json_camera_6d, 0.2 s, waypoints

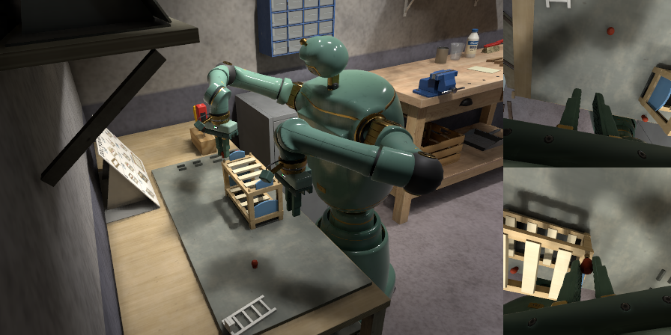R -99 -51 1287, 6 87 49, -81 -25 53, 17. L 109 108 955, 7 87 48, -41 -42 81, 19. Base. Camera 763, -7 -87 -48
{"right": {"position": [-0.099, -0.051, 1.287], "rotation": [-0.584, 0.429, -0.689, -0.810, -0.250, 0.531], "gripper": 0.017}, "left": {"position": [0.109, 0.108, 0.955], "rotation": [-0.910, 0.250, -0.330, -0.408, -0.416, 0.813], "gripper": 0.019}, "base": [0.000, 0.000, 0.000]}

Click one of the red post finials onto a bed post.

{"right": {"position": [-0.098, -0.049, 1.287], "rotation": [-0.583, 0.426, -0.692, -0.811, -0.247, 0.531], "gripper": 0.000}, "left": {"position": [0.109, 0.108, 0.956], "rotation": [-0.910, 0.250, -0.330, -0.408, -0.416, 0.812], "gripper": 0.019}, "base": [0.000, 0.000, 0.000]}
